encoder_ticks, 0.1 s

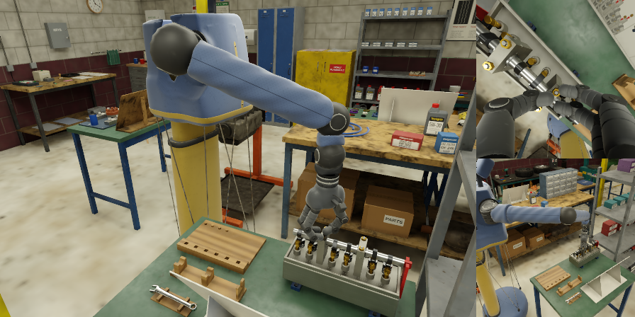R joints 99 43 -122 89 -64 7 -98, 830 -374 176, 1 1 -100, -59 -81 -1, 2, tips 0 -14 159, 15 14 161, -15 8 159. Torso joints 890. Camera 1124 -1098 763, -59 70 -41, 77 64 -2
3178,2538,664,3059,1316,2125,930,2,0,-14,159,15,14,161,-15,8,159,890

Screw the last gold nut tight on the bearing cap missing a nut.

3155,2542,704,3051,1291,2109,1199,0,0,-8,156,15,7,157,-15,6,158,889
